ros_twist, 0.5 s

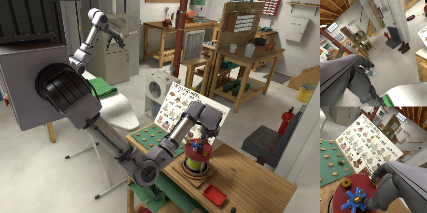R 563 -378 180, 0 0 -100, 91 42 0, 57, tips 16 13 125, 24 85 126, 5 85 125, -11 40 66, -27 38 59. L 593 424 416, 0 0 -100, -100 0 0, 96, tips 15 12 123, 26 -105 124, 5 -106 125, -16 -106 122, -40 -102 103. Base. Camera -147 -771 805, 61 61 -51, 73 -68 7

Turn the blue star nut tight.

right_twist: {linear: {x: -0.078, y: 0.041, z: 0.001}, angular: {x: 0.01, y: -0.01, z: 0.17}}
right_gripper: {position: 0.061}
right_thumb: {thumb_x: -0.003, thumb_y: -0.005, thumb_z: -0.001}
right_index: {index_x: 0.000, index_y: 0.000, index_z: 0.000}
right_middle: {middle_x: 0.000, middle_y: 0.000, middle_z: 0.000}
right_ring: {ring_x: 0.000, ring_y: 0.000, ring_z: 0.000}
right_little: {little_x: 0.000, little_y: 0.000, little_z: 0.000}
left_twist: {linear: {x: 0.000, y: 0.000, z: 0.000}, angular: {x: 0.00, y: 0.00, z: 0.00}}
left_gripper: {position: 0.096}
left_thumb: {thumb_x: 0.000, thumb_y: 0.000, thumb_z: 0.000}
left_index: {index_x: 0.000, index_y: 0.000, index_z: 0.000}
left_middle: {middle_x: 0.000, middle_y: 0.000, middle_z: 0.000}
left_ring: {ring_x: 0.000, ring_y: 0.000, ring_z: 0.000}
left_little: {little_x: 0.000, little_y: 0.000, little_z: 0.000}
cmd_vel: {linear: {x: 0.000, y: 0.000}, angular: {z: 0.000}}
